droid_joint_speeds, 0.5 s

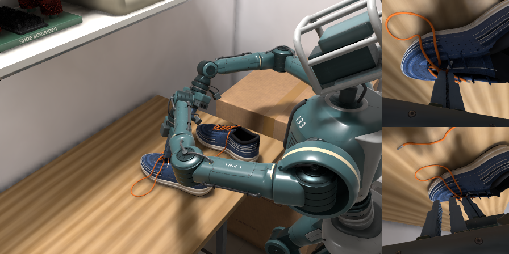R joints 85 44 -85 90 105 -59 -21, 546 -111 153, 18 57 -80, -90 43 10, 14. L joints 81 5 -82 70 62 -100 106, 550 24 104, 22 24 -95, -69 72 2, 2. Torso joints 373. Base. Camera 24 884 919, 37 -73 -57, -90 -43 -3

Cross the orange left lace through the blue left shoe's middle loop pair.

[0.00, 0.00, 0.00, 0.00, 0.00, 0.00, 0.00, 0.88, 0.01, -0.02, -0.03, 0.01, 0.03, -0.03, 0.19, 1.00, -0.001, 0.000, 0.000, 0.000]
